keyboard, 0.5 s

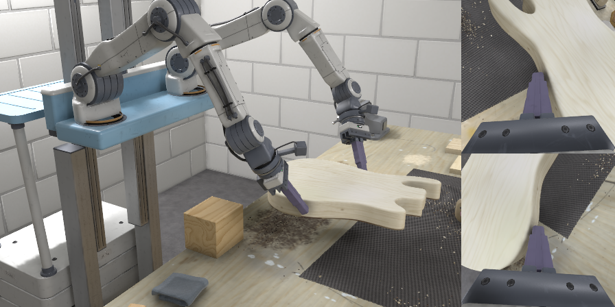R 158 523 1081, 55 80 22, -12 34 -93, 0. L 347 524 1296, 9 75 -65, -83 -31 -47, 0. Camera 1531, -1 34 94, 100 2 0

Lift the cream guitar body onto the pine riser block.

R> a5 r2 L> a4 r1
